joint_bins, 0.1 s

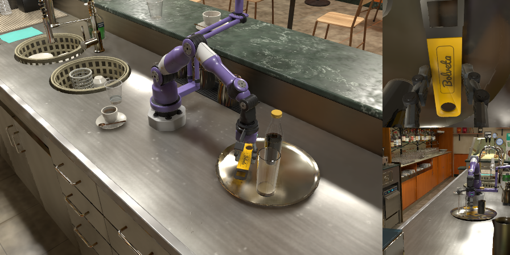R joints 0 42 80 0 58 61, 398 2 41, 0 0 -100, -87 -50 0, 38. Camera 998 -746 820, -62 54 -57, 67 74 -3

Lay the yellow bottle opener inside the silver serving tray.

128 131 129 128 124 128 0
